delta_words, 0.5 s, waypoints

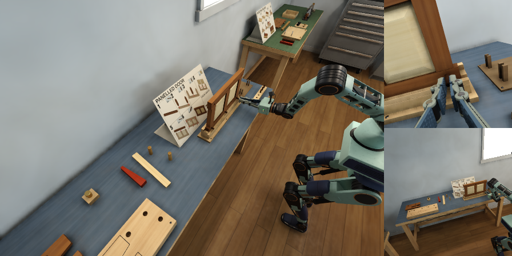R 334 765 934, -81 17 57, 58 0 82, 9. Base. Camera 835, 1 74 67, 100 -1 0

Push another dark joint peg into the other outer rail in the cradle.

R left 16 away 11 tipaway 0 close 3 B500500500
